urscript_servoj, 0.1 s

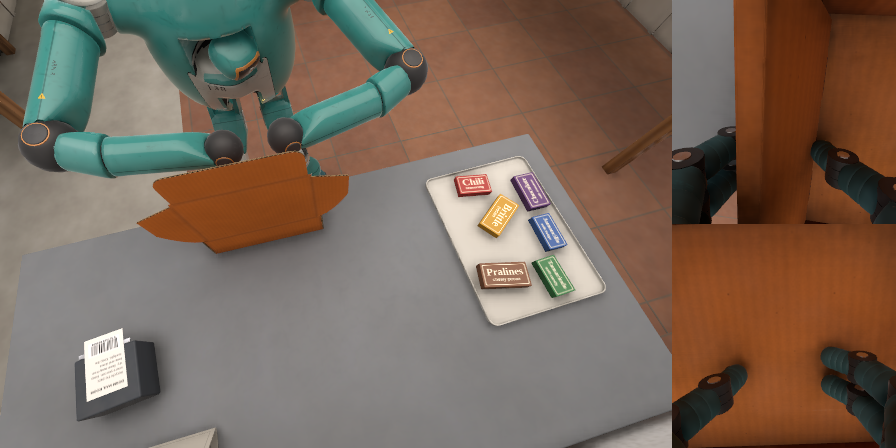R joints 95 39 -77 103 -101 84 -5, 440 -27 19, 1 0 -100, -1 -100 0, 54, tips 0 -36 146, 12 35 146, -12 36 146. L joints 84 48 -65 108 -106 98 -15, 450 124 29, 0 12 -99, -1 -99 -12, 29, tips 0 28 146, 12 -18 147, -12 -18 147. Torso joints 423. Base. Camera 862 90 753, -39 9 -92, 26 96 -1
servoj([1.6567, 0.6854, -1.3432, 1.7931, -1.7666, 1.4679, -0.0907]) # right
rq_move(145) # right
set_thumb([0.000, -0.036, 0.146]) # right
set_index([0.012, 0.035, 0.146]) # right
set_middle([-0.012, 0.036, 0.146]) # right
servoj([1.4714, 0.8344, -1.1271, 1.8807, -1.8551, 1.7120, -0.2546]) # left
rq_move(196) # left
set_thumb([0.000, 0.028, 0.146]) # left
set_index([0.012, -0.018, 0.147]) # left
set_middle([-0.012, -0.018, 0.147]) # left
set_torso([0.423])
set_base([0.000, 0.000, 0.0000])

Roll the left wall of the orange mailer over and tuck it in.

servoj([1.6475, 0.6855, -1.3498, 1.7900, -1.7761, 1.4581, -0.0950]) # right
rq_move(175) # right
set_thumb([0.000, -0.033, 0.146]) # right
set_index([0.012, 0.036, 0.147]) # right
set_middle([-0.012, 0.032, 0.147]) # right
servoj([1.4725, 0.8332, -1.1272, 1.8774, -1.8552, 1.7120, -0.2569]) # left
rq_move(211) # left
set_thumb([0.000, 0.021, 0.144]) # left
set_index([0.012, -0.014, 0.145]) # left
set_middle([-0.012, -0.012, 0.145]) # left
set_base([0.000, 0.000, 0.0002])
